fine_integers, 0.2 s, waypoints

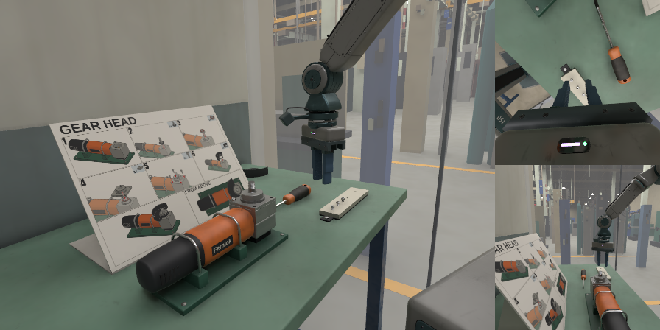R 501 43 95, -1 0 -100, 99 -17 -1, 30. Base. Camera -12 522 313, 85 -46 -25, -49 -87 -6
50083,4306,9465,-23956,-20219,49,2966,0,0,0

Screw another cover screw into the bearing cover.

50126,-268,7757,-23419,-20840,53,2966,-2,0,4
